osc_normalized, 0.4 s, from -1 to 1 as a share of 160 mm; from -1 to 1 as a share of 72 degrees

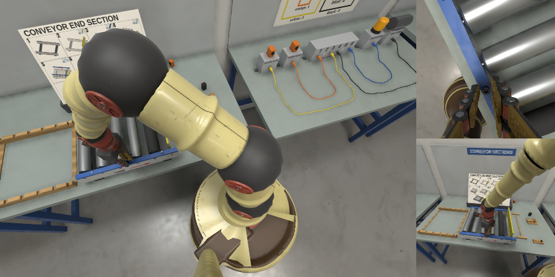R 465 249 108, 0 0 -100, 74 -68 0, 19. Base. Camera 25 156 905, 34 -28 -90, -62 -78 0

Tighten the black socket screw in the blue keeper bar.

[0.001, -0.002, 0.018, -0.001, 0.001, 0.589, 0.71, 0.000, 0.000, 0.000]
